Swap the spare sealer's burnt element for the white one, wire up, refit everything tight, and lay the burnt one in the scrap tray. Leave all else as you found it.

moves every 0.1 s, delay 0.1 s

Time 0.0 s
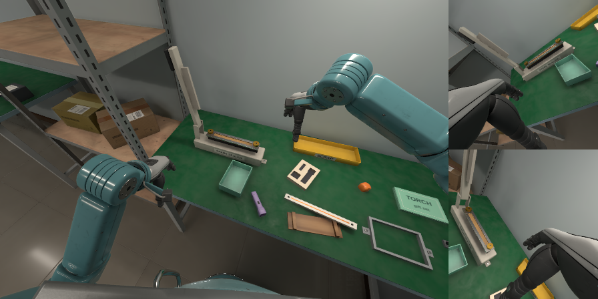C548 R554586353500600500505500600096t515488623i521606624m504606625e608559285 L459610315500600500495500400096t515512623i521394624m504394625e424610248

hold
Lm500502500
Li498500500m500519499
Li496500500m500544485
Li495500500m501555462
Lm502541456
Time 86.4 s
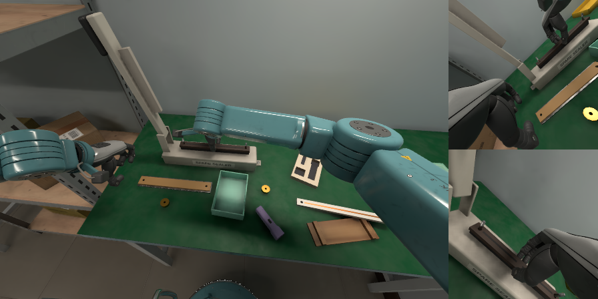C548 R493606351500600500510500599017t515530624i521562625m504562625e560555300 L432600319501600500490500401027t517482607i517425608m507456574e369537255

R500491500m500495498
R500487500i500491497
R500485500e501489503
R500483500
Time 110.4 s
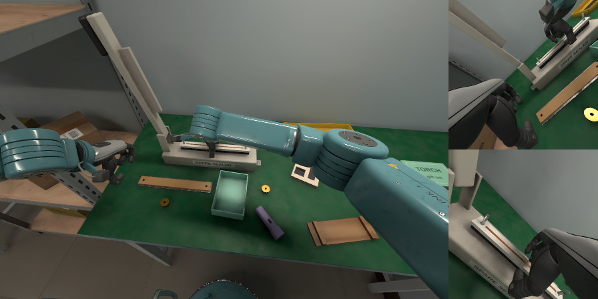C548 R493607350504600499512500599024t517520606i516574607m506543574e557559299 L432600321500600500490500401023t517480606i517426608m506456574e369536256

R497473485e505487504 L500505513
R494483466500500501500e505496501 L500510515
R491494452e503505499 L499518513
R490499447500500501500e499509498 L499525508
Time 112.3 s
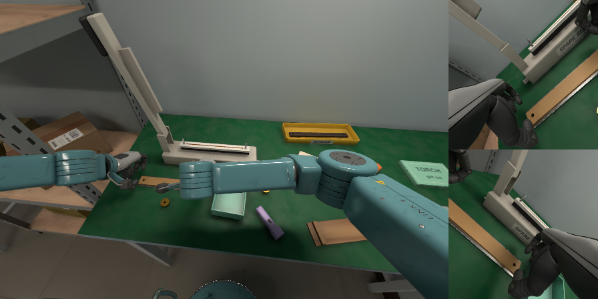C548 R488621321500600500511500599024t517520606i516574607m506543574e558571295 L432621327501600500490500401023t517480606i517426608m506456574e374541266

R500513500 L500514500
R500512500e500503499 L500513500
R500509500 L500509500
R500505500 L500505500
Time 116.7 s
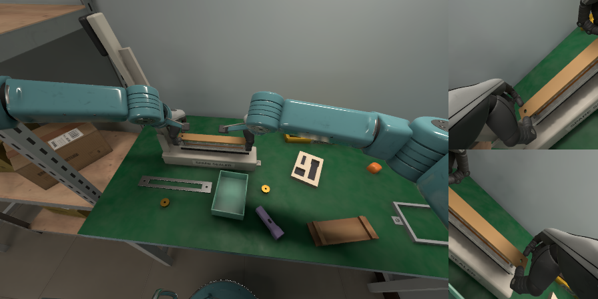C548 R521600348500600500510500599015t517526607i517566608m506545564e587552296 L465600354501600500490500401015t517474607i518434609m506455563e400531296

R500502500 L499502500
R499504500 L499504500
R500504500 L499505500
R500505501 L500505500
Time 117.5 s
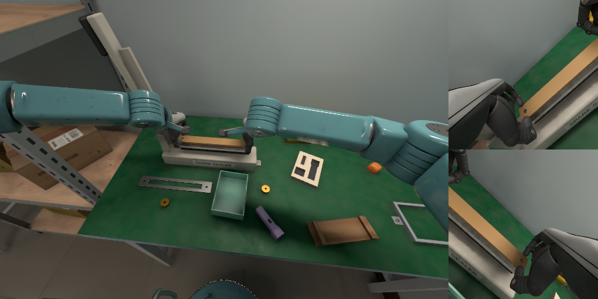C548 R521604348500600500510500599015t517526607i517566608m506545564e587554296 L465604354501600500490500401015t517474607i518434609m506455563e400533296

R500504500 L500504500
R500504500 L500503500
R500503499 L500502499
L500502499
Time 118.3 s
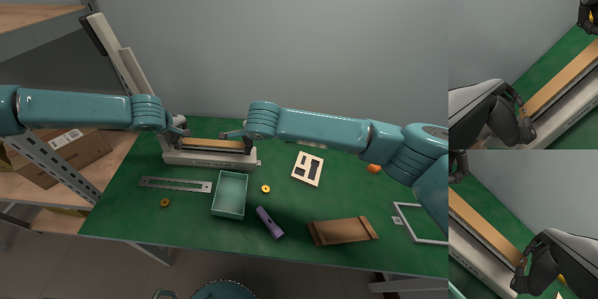C548 R521606348500600500510500599015t517526607i517566608m506545564e587555296 L465606354501600500490500401014t517474607i518434609m506455563e400535296

R500504500 L500504500
R500505500 L499505499
R500505500 L499505500
R500504500 L500504500
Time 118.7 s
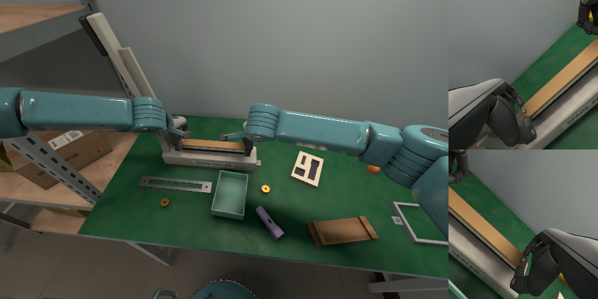C548 R521608348500600500510500599015t517526607i517566608m506545564e587556296 L465608354501600500490500401014t517474607i518434609m506455563e400536296

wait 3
Rt500505498i501494497 Lt500495498i500506498
Rt499500500i500499500 L500500500t501500500i500501500
Rt500499500i500501500 Lt500501500i500499500
Rt500498500i500502500 Lt500502500i500498500
Rt500497500i500503500 Lt499503500i500497500
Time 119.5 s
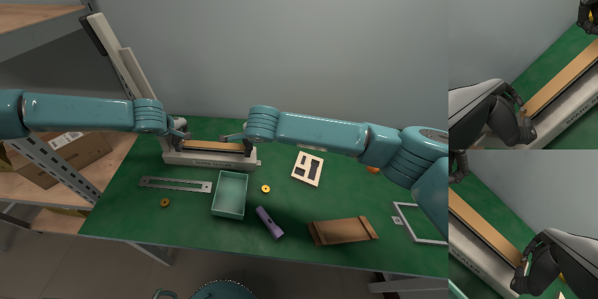C548 R521608348500600500511500599016t517525607i517567608m506545564e587556296 L465608354501600500490500401016t518475607i518433609m506455563e400536296

Rt500496500i500503500 Lt499503500i500497500
Rt499492500i499509499m500499504 Lt498508500i499491499m500501504
Ri499509499m500500506 Lt498508500i498491499m500501506
Rm500500506 Lt499506500m500500506
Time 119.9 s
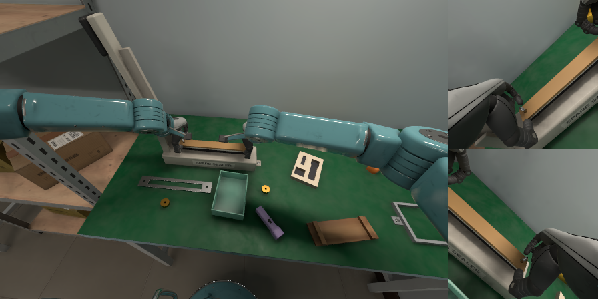C548 R521608348500600500511500599027t516518607i516576608m506545567e587556296 L465608354501600500490500401027t516482607i517425608m506456566e400536296

Rt500498500m500500505 Lt500502500m500500506
Rm500499504 Lm500500505
Rm500499504 Lm500501504
R500498500 L500497500
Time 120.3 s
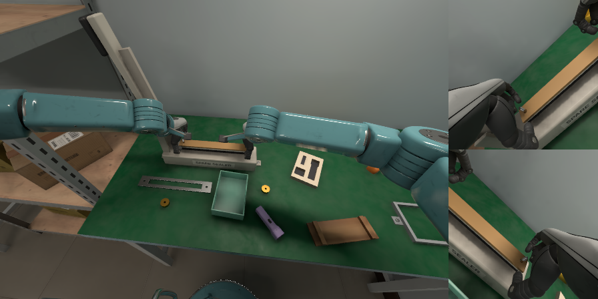C548 R521608348500600500511500599030t516516607i516578608m506544574e587556296 L465608354501600500490500401030t516484607i516422608m506457573e400536296

R500494500 L500492500
R499488499 L499486496m500500501
R496481497 L498481488e492487494
R488481490 L497483474e489488491
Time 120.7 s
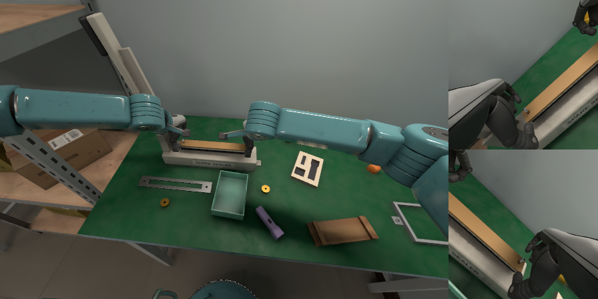C548 R520602347500600500511500599030t516516607i516578608m506544574e587554296 L465601350501600501490501401030t516484607i516422608m506457574e399533295

R476489480 L496491458e483493487
R466497473e476499508 L492498449
R463500471e470500508 L488500448
R462499470 L477500458
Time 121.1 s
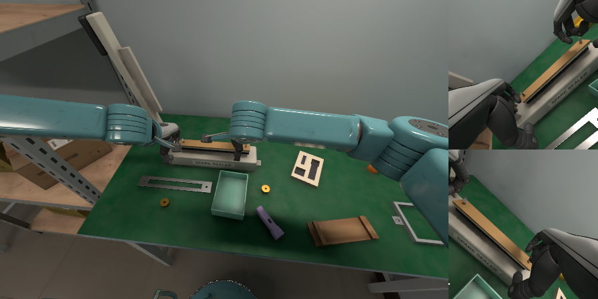C548 R508600337500600500511500599030t516516607i516578608m506544574e578553299 L462600332501600501490501401030t516484607i516422608m506457574e390531288

R462500469 L461501475
R463504470 L450501492
R464510472 L445502501
R472521477 L452512504
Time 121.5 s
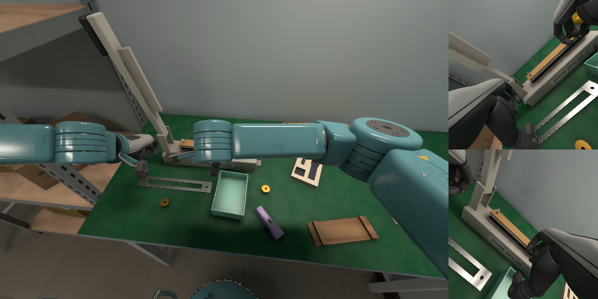C548 R492602325500600500511500599030t516516607i516578608m506544574e563556300 L442600326501600500490500401030t516484607i516422608m506457574e375534269

R484533486e484516495 L464529504
R494538495e494516495 L479540503
R499534499e498515495 L491541501
R500526500e500512495 L499533500500501501500
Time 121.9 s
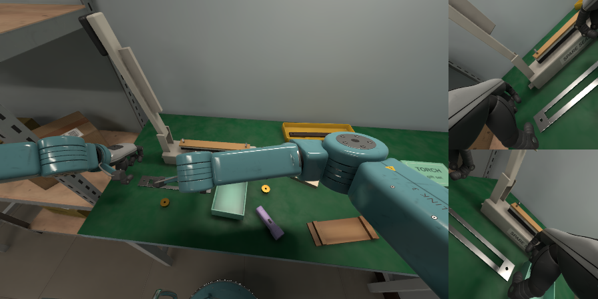C548 R488616321500600500511500599030t516516607i516578608m506544574e558563298 L432615327501600500490500401030t516484607i516422608m506457574e372539264

R500517500 L501521500
R500509500 L500511500500500500500
L500505500
L500501500
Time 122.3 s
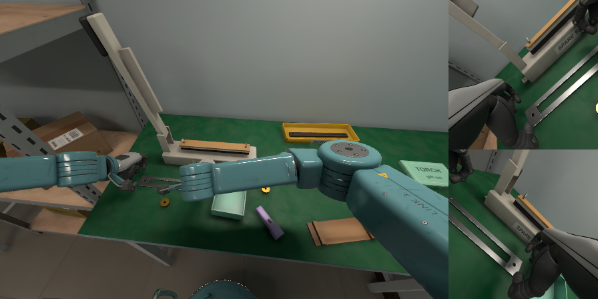C548 R488621321500600500511500599030t516516607i516578608m506544574e558566297 L432621327500600500489500401030t516484607i516422608m506457574e374541266

hold
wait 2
R500504500 L500504500
R501508500 L500508500
R501512500 L501512500
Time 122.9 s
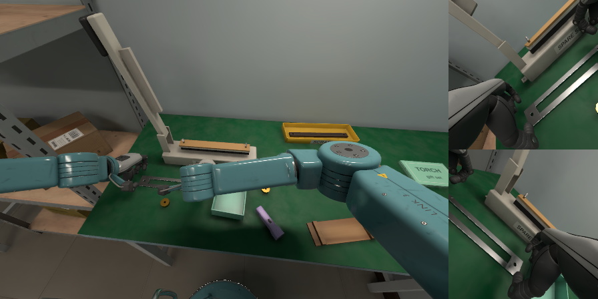C548 R488623321500600500511500599030t516516607i516578608m506544574e558567297 L432623327500600500489500401030t516484607i516422608m506457574e374542267

R501513500 L501513500
R500512499 L500512500
R500509500 L500509500e503501505
R500505500 L500505500
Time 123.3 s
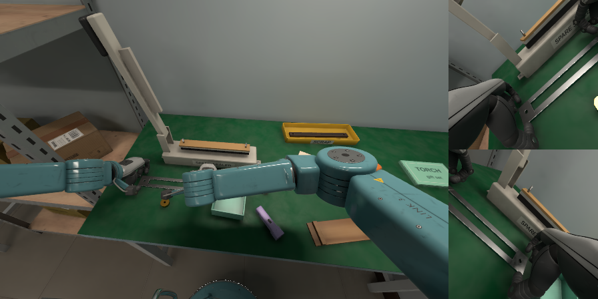C548 R488627321500600500511500599030t516516607i516578608m506544574e558569295 L432628327500600500489500401030t516484607i516422608m506457574e375544268

R500502500
hold
L500500500
Rt500502500i500497500 Lt500498499i500502499
Rt500505499i500495500 Lt501496499i501504499
Li501505500
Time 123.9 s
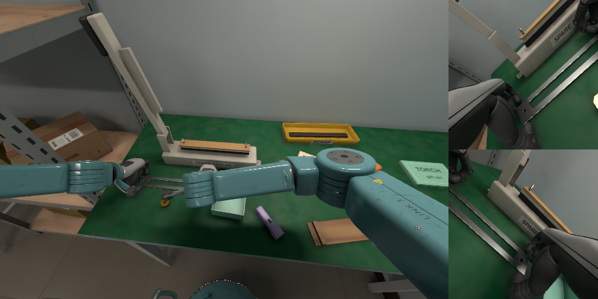C548 R488628321500600500511500599027t516518607i516576608m506544574e558569295 L432628327500600500489500401028t516483607i516424607m506457574e375543269

Rt501505500i501495500 Lt501495500i501505501
Ri501495500 Li500505500
Rt501501500i501495500 Lt500497500i500505500
Rt500500499i500498499 Lt500501500i500502499
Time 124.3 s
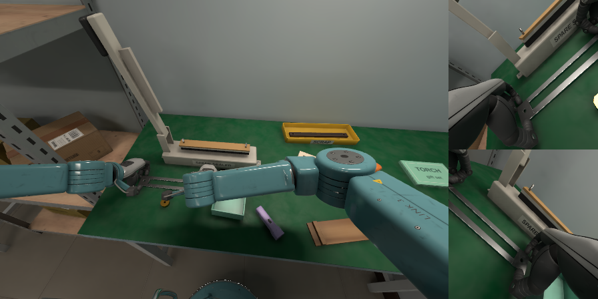C548 R488628321500600500511500599022t517521607i517571608m506544574e558569295 L432628327500600500489500401022t516479607i517429608m506457574e375543269

Rt500501499i500498499m500500498 Lt500499499i501503499m500500498
Rt500503499i500496498m500500497 L500500500t500498499i501504499m500500497
R500496500t500504499m500500497 L500495500t500496499m500500497
R500490500t500504499i501495499m500500497 L500489500m500500497
R500480500t500505499i501494499m500500497 L500481500t500495499i500505498
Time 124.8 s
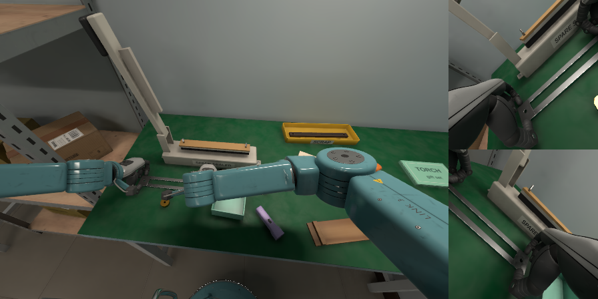C548 R488625321500600500511500599021t517521606i517571608m506544570e558569296 L432625327500600500489500401021t517479607i517429608m506457570e375543268

R500471500m500500497e501485507 L500472500i500506498m500500498
R500462500t500506498i501493497m500500497e501480508 L500462500t501494498i501507497m500500498
R502455501t500507498i501492497e502478508 L502455500
R510455499e510478507 L510455499t501493497i502508497m500499498
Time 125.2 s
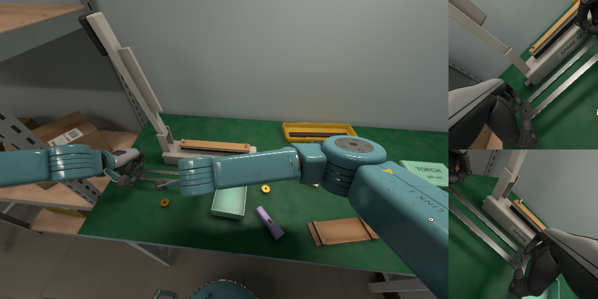C548 R488611321500600500511500599021t517521607i517571608m506544567e559561299 L432611327500600500489500401021t516479607i517429608m506457568e372538263

R520460498t500509497i501491497m500500498e519480506 L520460498
R534473497e532485503 L534473497t500492497i501509497m500499498
R544487497t501510497i502490496m500501498e543482500 L544486496
R549496498e549484496 L549495497t500491497i501510496m500500498
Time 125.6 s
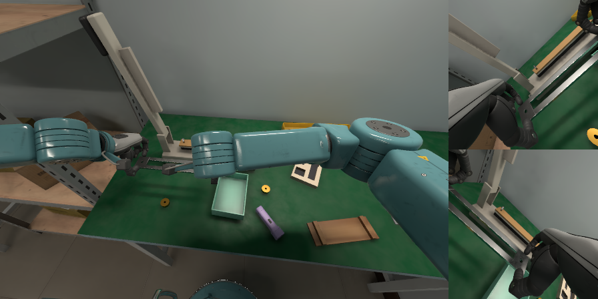C548 R504599320500600500510500599022t517521607i517571608m506545565e572553300 L448599326500600500489500401022t517479607i517429608m506455566e377533272

R548498502t501511496i502488495m500501498e548490491 L548499502
R539500517e539495490 L539501517t501489497i502512496m500500498
R527500533e527494492 L528500533
R516500544e513497496 L516500544
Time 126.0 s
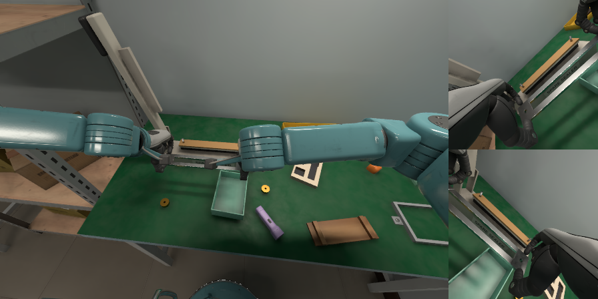C548 R517599327500600500510500599022t516521607i517571608m506545563e588550296 L462599333500600500489500401022t517479607i517429608m506455564e390531288

R508499547e502501499 L509499547
R505500543 L505499543t500489496m500500499
R503500536 L503500536
R502502524 L502503524e510500507
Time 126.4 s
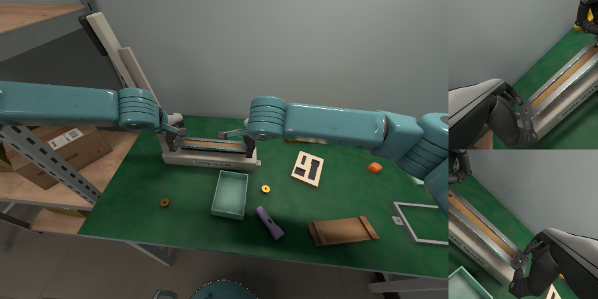C548 R521599344500600499510501599022t516521607i517571608m506545563e588550296 L465599350500600499489499401022t517479607i517429609m506455563e398531294

R500504512 L501504512
R500504504 L500503504
hold
hold
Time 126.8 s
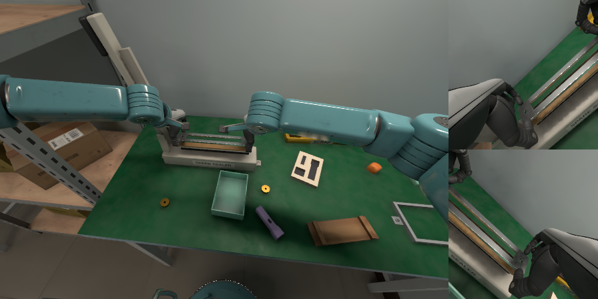C548 R521600348500600500510500599022t516521607i517571608m506545563e587551297 L465600354500600500489500401022t517479607i517429609m506455563e400531296

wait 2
R500501500 L500501499
R500502500 L500502500
R500504500 L499504500
R500505500 L500505500
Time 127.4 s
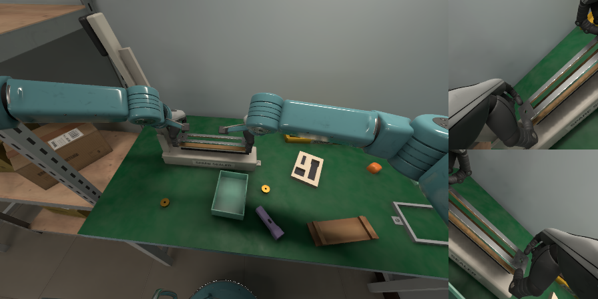C548 R521601348500600500510500599022t516521607i517571608m506545563e587551297 L465601354500600500489500401022t517479607i517429609m506455563e400532296

R500505500 L500505500
R500505500 L500505500
R500505500 L500505500
R500505500 L500505500
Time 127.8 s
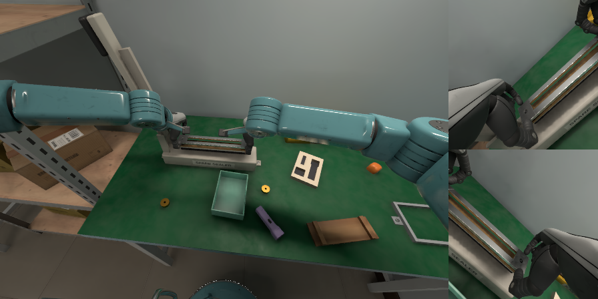C548 R521604348500600500510500599022t516521607i517571608m506545563e587553296 L465604354500600500489500401022t517479607i517429609m506455563e400533296

R500504499 L500504499
hold
R499501499 L499501499
R499501500 L499501500
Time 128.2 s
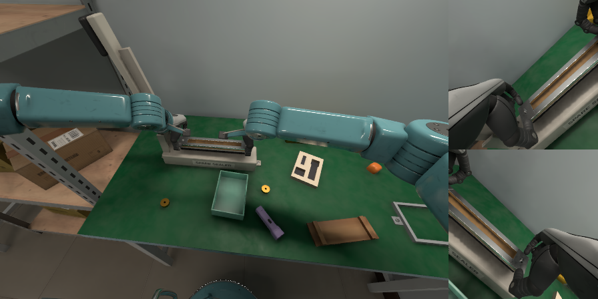C548 R521605348500600500510500599022t516521607i517571608m506545563e587553296 L465605354500600500489500401022t517479607i517429609m506455563e400534296

R500501501 L500501501
R501501501 L501500501
R501501500 L501501500
R500502499 L500502499
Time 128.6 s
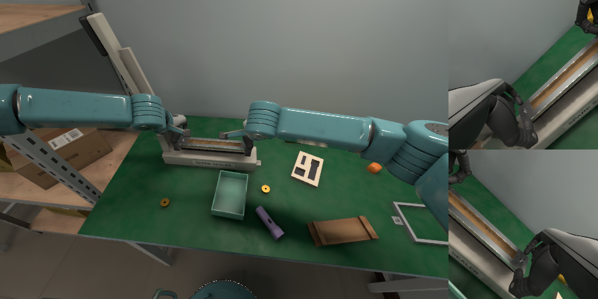C548 R521606348500600500510500599022t516521607i517571608m506545563e587554296 L465606354500600500489500401022t517479607i517429609m506455563e400534296

R500502499 L500502499
R499501500
hold
hold
R500500500t500508498i501491497m500500499 L500501500t500492497i501509496
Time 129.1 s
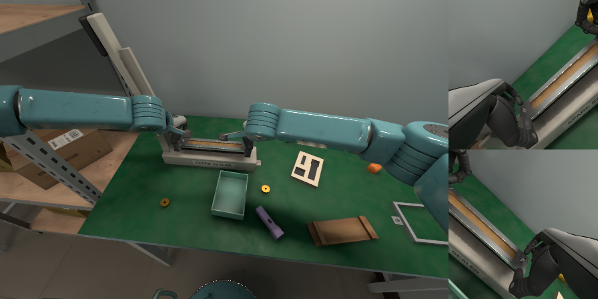C548 R521606348500600500510500599022t516521607i517571608m506545563e587554296 L465606354500600500489500401022t517479607i517429608m506455563e400535296

Rt500503499i500497499m500500499 Lt500497499i500503499
Rt500499500i500501500m500500501 Lt500501500i500499500
Rt500498500m500500501 Lt500502500
Rt500497500i500502500 Lt500503500i500498500
Rt500497500i500503500 Lt500503500i500497500
Rt499495501i499507500m500499501 Lt499505501i499493500m500500502
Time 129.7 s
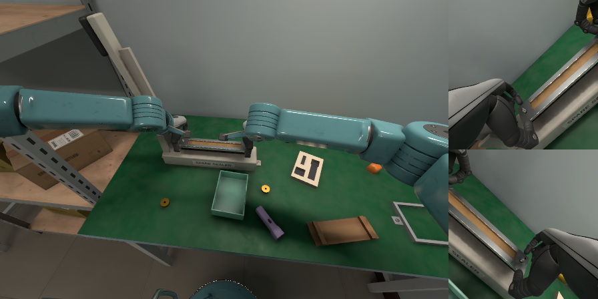C548 R521606348500600500511500599026t516518607i517574608m506545564e587554296 L465606354500600500489500401026t517482607i517426608m506455563e400535296

Rt499497500i499505499m500499505 Lt499503500m500501506
Rt500498500m500500506 Li499496499m500502507
Rm500500506 Lm500501507
R500499500m500500505 L500499500i500500499m500500505
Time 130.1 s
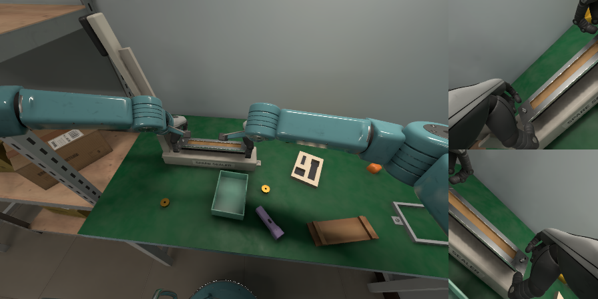C548 R521606348500600500511500599031t516515607i516578607m506544570e587554296 L465606354500600500489500401030t516485607i516421608m506457571e400535296

R500495500m500499504 L500495500
R500490500m500499503 L500489500m500499502
R500481500 L500481500500499500500
R500475500m500500501e502485503 L500476500m500500501e499485498
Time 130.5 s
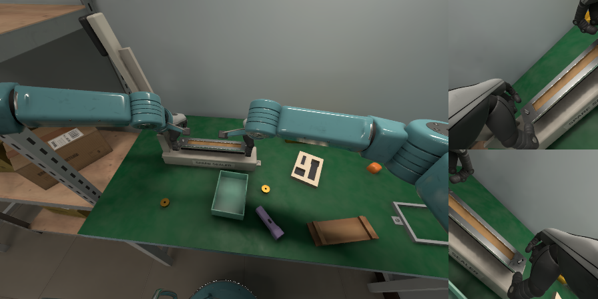C548 R521600348500600500510500599030t516515607i516578607m506543574e587552296 L465600354500600500490500401031t516485607i516422607m506456574e400533296

R500478500e501486502 L500478500
R500486500e501491501 L500485500
R500493500 L500493500
hold
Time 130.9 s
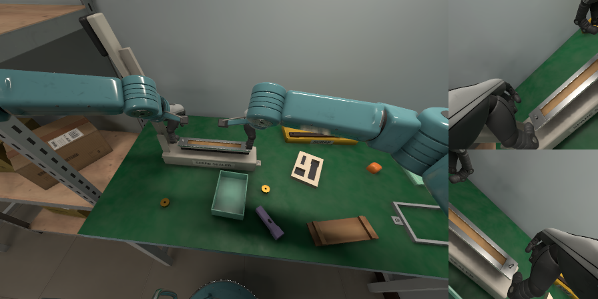C548 R521595348500600500511500599030t516515607i516578607m506544574e587548297 L465595354500600500490500401031t516485607i516422607m506456574e400528295

hold
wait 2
R500500500 Lt501501504i499497506
Lt502508512i498489514
Lt501517516i499479516
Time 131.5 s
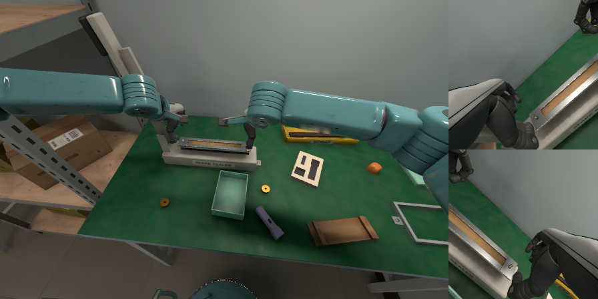C548 R521595348500600500511500599030t516515607i516578607m506544574e587548297 L465595354500600500490500401035t517487612i515417615m506456574e400528295

Lt498524511i500478509
Lt498519504
Lt500510500
Lt500504499
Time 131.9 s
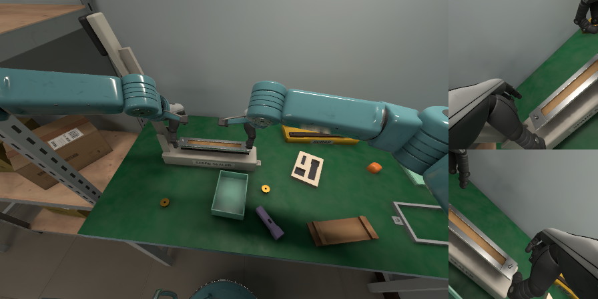C548 R521595348500600500511500599030t516515607i516578607m506544574e587548297 L465595354500600500490500401069t516510623i515395624m506456574e400528295

hold
hold
Ri500500501
Rt501498505i499504507
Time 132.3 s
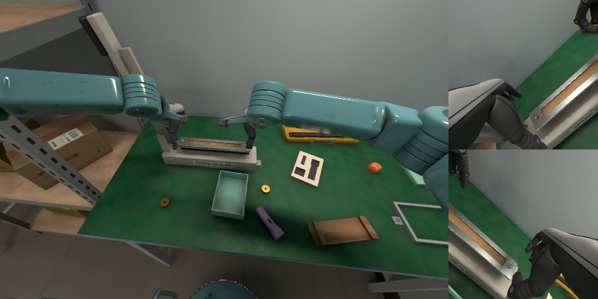C548 R521595348500600500511500599031t516515607i516578608m506544574e587548297 L465595354500600500490500401071t516512623i515395624m506456574e400528295

Rt502490513i498514515
Rt499481516i499522515
Rt499477511i501521508
Rt501483503
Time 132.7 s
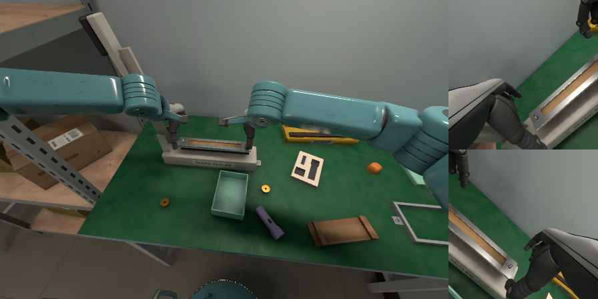C548 R521595348500600500511500599065t516494624i515604624m506544574e587548297 L465595354500600500490500401071t516512623i515395624m506456574e400528295

Rt499492500
Rt498496499
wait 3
Rt500503501 L500500499t499498501i500502501
R501500497500499500500t500511502i499494502 L499500496500499500500t499487502i500512502
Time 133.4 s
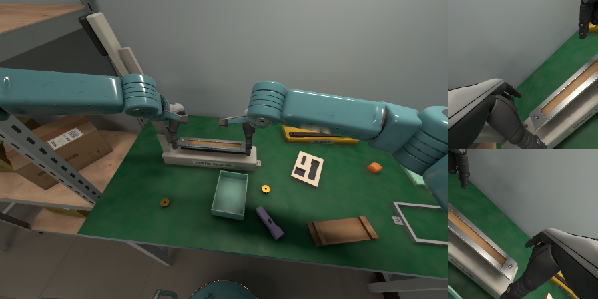C548 R521595348500600500510500599070t515489623i515605624m506544574e587548297 L465595353500600500490500401070t515511623i515396624m506456574e400528295

R503500493500496500500t500516501i499489501 L499500491500496500500t500482502i500517502
R507500487500493500500i500488501 L498499481500493500500
R510500480500490500500t500509500i500489500 L498500472500490500500t500490500i500510500
R513500474500486500500t500510500i500489500 L496500463500486500500t500490500i500510500
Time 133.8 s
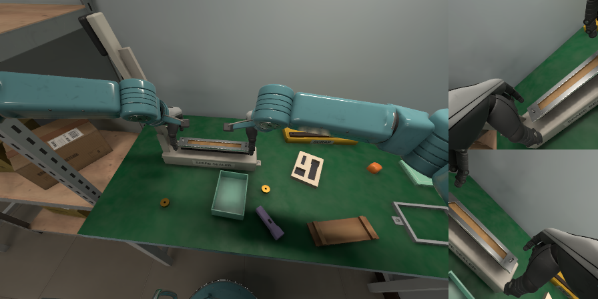C548 R524595341500600500498500600047t515505625i515590625m506544574e593548295 L464595344500600500502500400042t515493625i515414626m506456574e398528294

R514500470499483500500t500514500i500488500 L496500456500483500500t500488500i500510500e497498498
R516500467499482500500i500489500 L495500453500482501500t500496500i500505500e502496501
R516500466500482500500t500501500i500499500 L493500452499482501500t500496499i500503499m500500499e503498502
R515503469500482500500t501506499i501493499m500500499 L490500452499481500500t500501500i500503500m499500500e503500502
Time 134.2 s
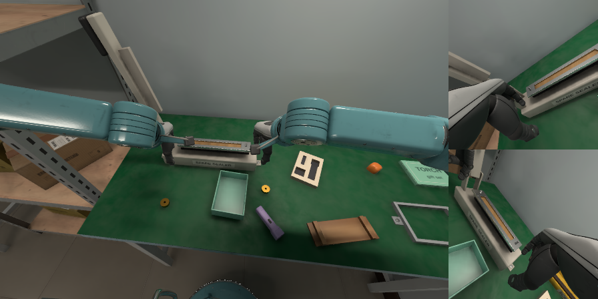C548 R531595327500600501472499596031t515515625i515580626m506544574e607548286 L461595324500600501528500404030t515485624i515422625m506456574e397528293

R513507472499482500500t500501500i500496500m499500500 L487501454499481500500t500497500i500503500e505502503
R510515478499481500500t500503500m500500501 L487507459499481501500t500497500i500504500
R508522485499481500500t500505500i500494500m500500499e517504481 L489515468499482501500t500489498i501512498m501500498
R504527493500482500500t500501500i500499500m501500500 L492527479499482501500t500499500i500502500m501500500
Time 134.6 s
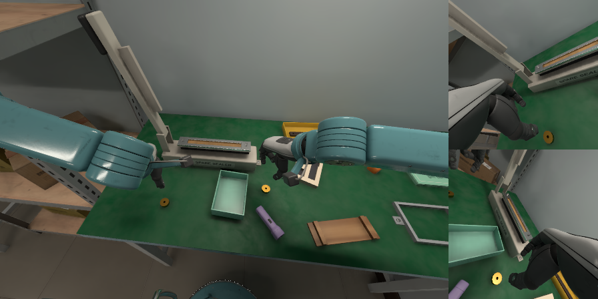C548 R534600319500600500450500587025t515519624i515575625m506543574e617549277 L457597310500600501550500413024t515481624i515427625m506457574e399530295

R502532497500483500500t500499500 L495536488499482500500t500501500i500498500
R500532499499485500500m500500501 L498537496499484500500
R500526501499488500500 L500532499500488501500i500497500
R500517500500492500500i500501500 L501523500500492501500
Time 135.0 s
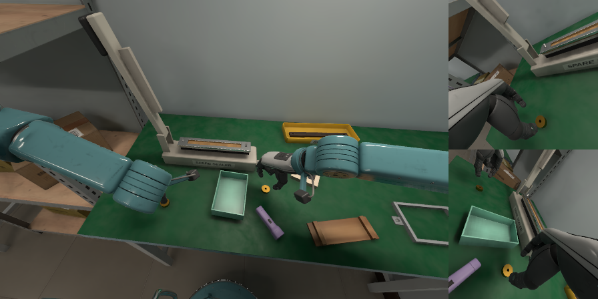C548 R535614319500600500431501572026t515518624i515575625m506543574e618553274 L456613307500600500569500428026t515482624i515425625m507457574e405542299

R500510500500495500500 L500514500500495500500
R500505500 L499506500
R500502500 L500502500
hold
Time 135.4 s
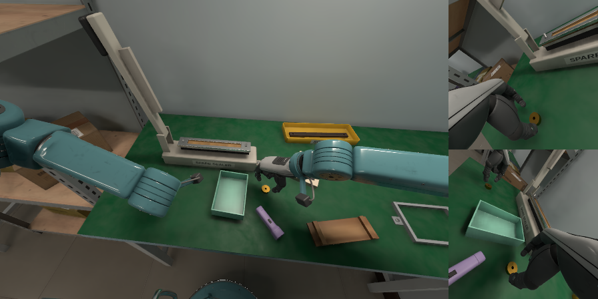C548 R535616319500600499429501570026t515518624i515575625m506543574e618554274 L456616307500600500571500430026t515482624i515425625m507457574e407545300

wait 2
R501504500 L500504499
R501509499 L501509499e503504501
R501513499 L501513499e504505502
R500514499 L501514499e504506501
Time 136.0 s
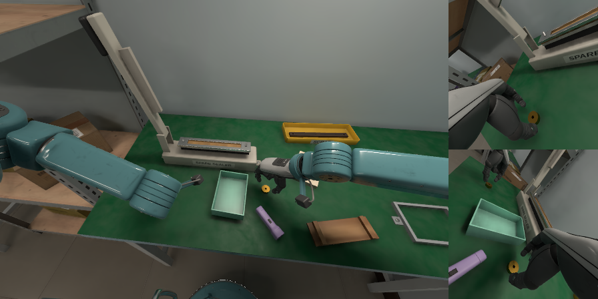C548 R535619318500600499429501570026t515518624i515575625m506543574e618555274 L456619307500600500571500430026t515482624i515425625m507457574e408546300

R500513500 L500513500
R500509500 L500510500
R500505500
R500502500 L500502500
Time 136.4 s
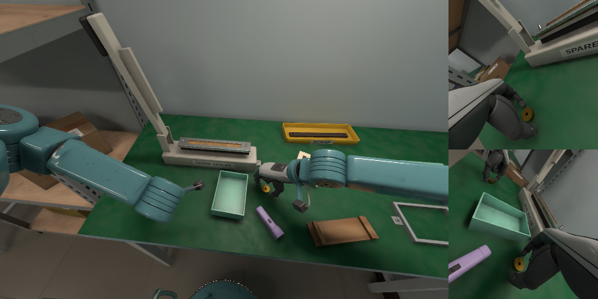C548 R535623318500600499429501570026t515518624i515575625m506543574e617558274 L456624307500600500571500430026t515482624i515425625m507457574e409549300

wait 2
Rt500503500i500497500 Lt500497500i500502500
Rt500505500i500495500 Lt500495500i500504500
Rt500505500i500495500 Lt500495500i500504500
Rt500505500i500495500 Lt500496500i500504500
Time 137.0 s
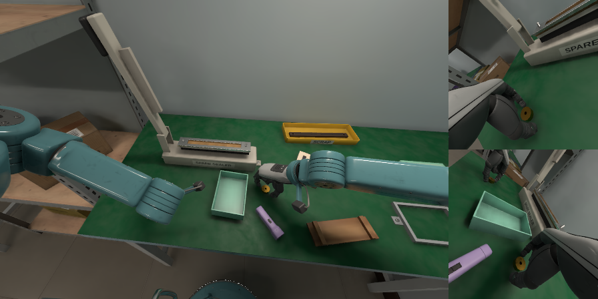C548 R535624318500600499429501570021t515522624i515572625m506543574e617558274 L456624307500600500571500430021t515478624i515427625m507457574e409549300

Rt500504500i500495500 Lt500496500i500504500
Rt500504500i500495500 Lt500496500i500504500
Rt500504500i500495500 Lt500496500i500504500
Rt500504500i500495500 Lt500496500i500504500
